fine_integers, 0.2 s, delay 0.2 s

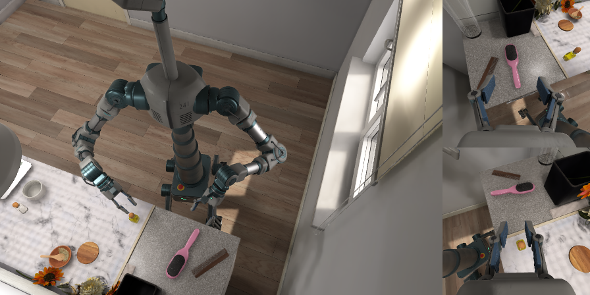R 448 -153 212, 40 62 -67, 84 -55 -1, 34. L 462 158 214, 60 -46 -66, -60 -80 1, 80. Base. Camera 844 283 1510, -49 -5 -87, -9 100 0
44817,-15305,21169,-22555,-12146,-9968,3395,46194,15776,21396,25068,-8382,11291,7968,0,0,0

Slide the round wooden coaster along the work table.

44824,-15382,21142,-22563,-12149,-9960,3395,46173,15688,21413,25067,-8382,11300,7967,1620,-2293,-1924
